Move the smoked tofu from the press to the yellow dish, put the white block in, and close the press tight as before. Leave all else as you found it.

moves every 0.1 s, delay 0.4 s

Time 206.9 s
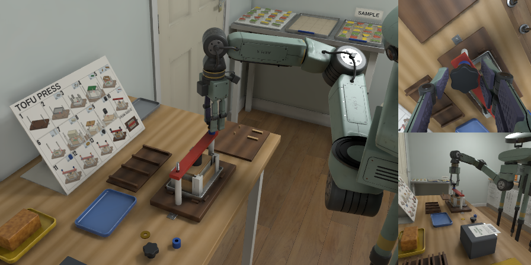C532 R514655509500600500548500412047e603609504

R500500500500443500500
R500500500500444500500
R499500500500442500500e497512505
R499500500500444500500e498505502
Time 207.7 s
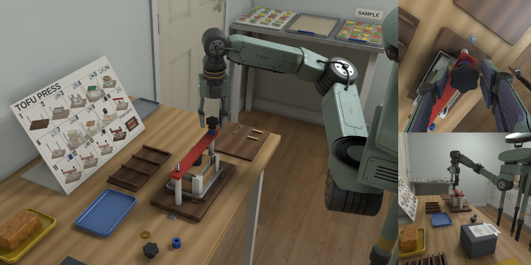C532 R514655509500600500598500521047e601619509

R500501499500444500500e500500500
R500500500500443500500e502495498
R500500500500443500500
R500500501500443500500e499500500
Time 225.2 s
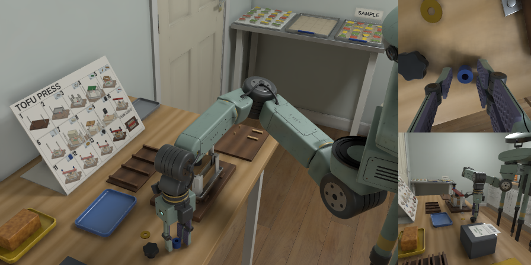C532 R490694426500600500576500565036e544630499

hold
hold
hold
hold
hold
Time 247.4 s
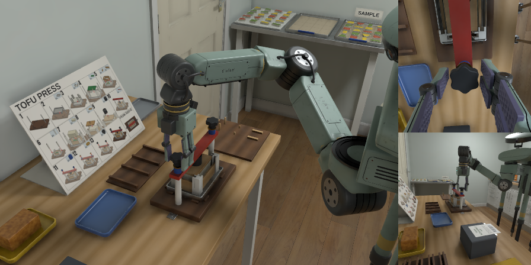C532 R490655461500600500586500448047e569609502

R499500500500454500500e491522508
R500500500500448500500
R500500500500444500500
R500500500500442500500e494513503
R500500500500443500500e497506501
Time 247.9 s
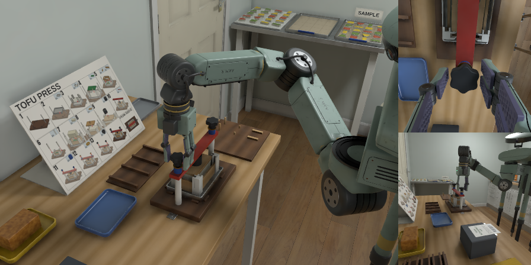C532 R490655461500600500595500468047e568611503

R500500500500443500500e500500500
R500500500500443500500e500500500
R500500500500443500500e501499500
R500500500500442500500e499501500
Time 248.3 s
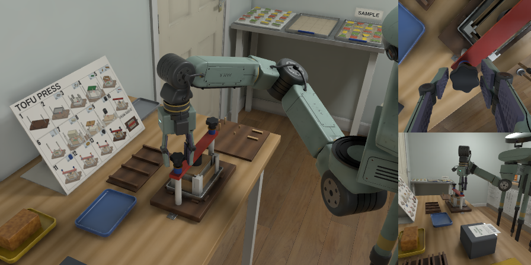C532 R490655461500600500590500543047e564619505

R500500500500443500500e501499500
R500500500500443500500e499501500
R500500500500443500500e501499500
R500500500500442500500e499501500
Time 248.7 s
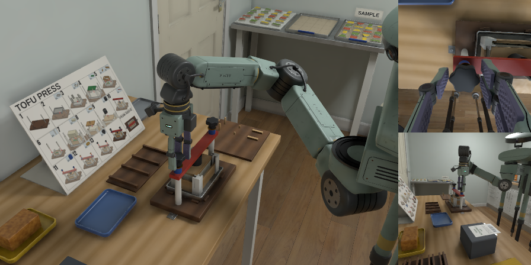C532 R490655461500600500532500595047e564620505

R500500500500443500500e501499500
R500500500500443500500e499501500
R500500500500443500500e499499499
R500500500500444500500e499501500
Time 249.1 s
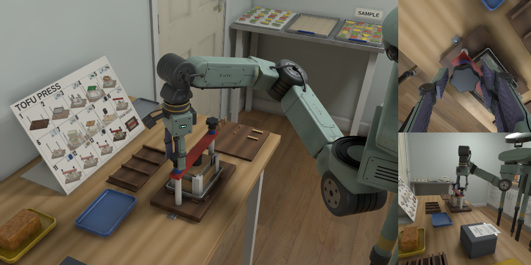C532 R490655461500600500453500588047e564620505

R500500500500443500500e501499500
R500500500500443500500e499501500
R500500500500442500500e499499499
R500499500500443500500e499501500
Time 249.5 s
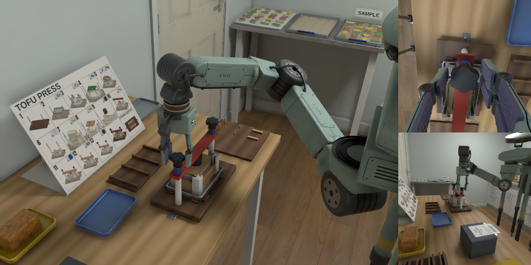C532 R490655461500600500404500527047e564620505

R500499500500443500500e501499500
R500500500500442500500e499500500
R500500500500446500500e500500500
R500500500500457500500e502496499
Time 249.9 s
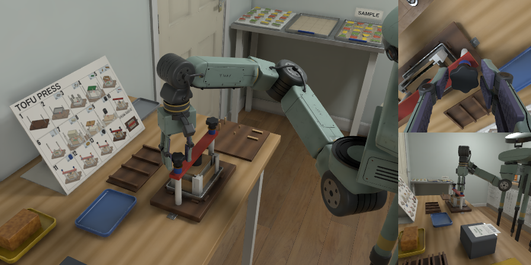C532 R490655461500600500414500448047e564620505

R500500500500473500500
R500500500500487500500
hold
hold
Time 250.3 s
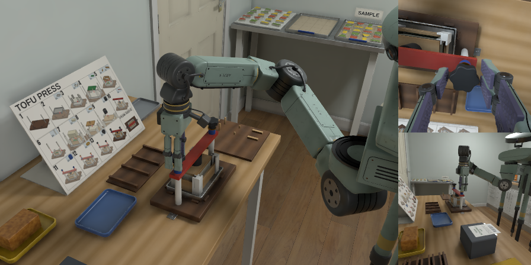C532 R490654461500600500468500405047e564620505

R500500500501500500480
hold
hold
hold
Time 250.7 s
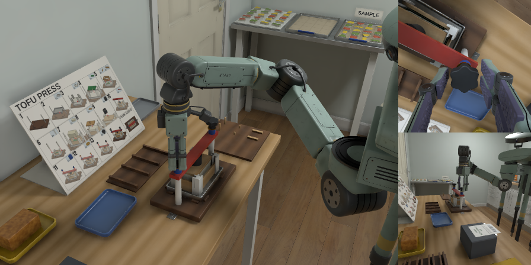C532 R490655461500600500503500400047e564620505

hold
hold
hold
hold
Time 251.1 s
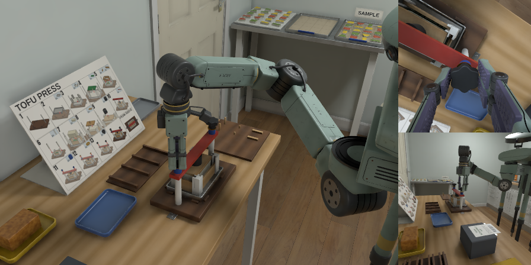C532 R490655461500600501503501400036e564619505

R500500500499516500500
R500500500500533500500
R500500500500546500500e510480495
R500500500500552500500
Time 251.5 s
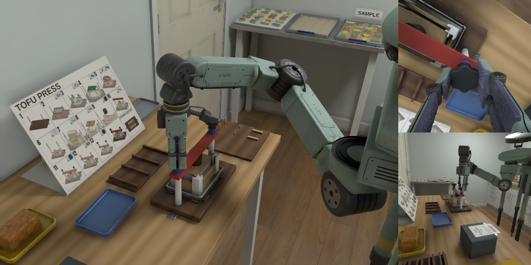C532 R490655461500600501503501400035e564619505

R500500500500555500500e507486496
R500500500500557501500e504493498
R500500500500558500500e500501501
R500500500500558500500e502497499
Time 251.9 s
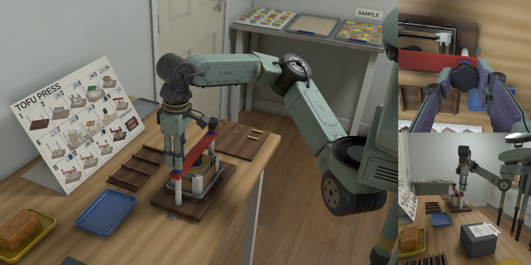C532 R490655461500600500456500410035e566615504

R500500500500558500500e501500500
R500500500500557500500e501499500
R500500500500557500500e499502501
R500500500500557500500e499503501
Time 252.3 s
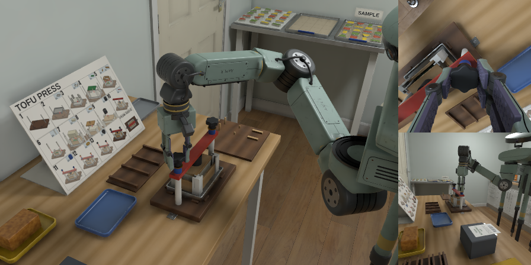C532 R490655461501600500405501469035e568611503

R500500500500557500500e500501500
R500500500500558500500e500499499
R500500500501557500500e501497499
R500500500500557500500e498502500
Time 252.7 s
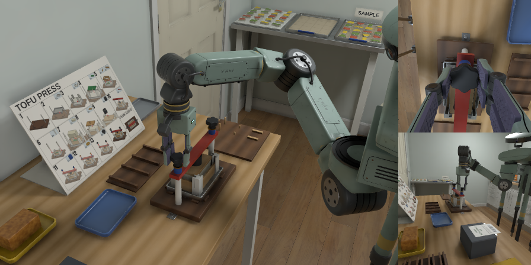C532 R490655461500600500412500547035e568611503

R499500500500556500500e499501500
R499500500500557500500e498501500
R499500500500557500500e500497499
R499500500500558500500e500498499
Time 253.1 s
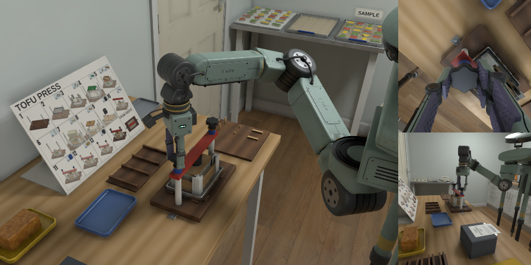C532 R490655461500600500475500597035e568611503

R499500500500557500500e499501500
R499500500500557500500e499500500
R499500500500558500500e498503501
R500500500500557500500e500498499
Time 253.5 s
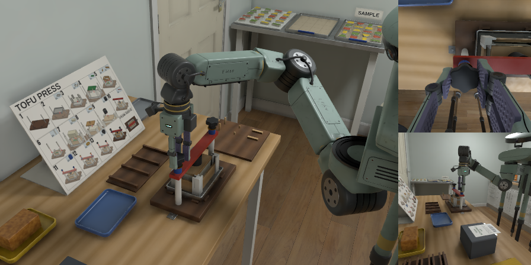C532 R490655461500600500552500585035e568611503

R500500500500557500500e500500500
R500500500500554500500e502495498
R500500500500542500500
R500500500500528500512
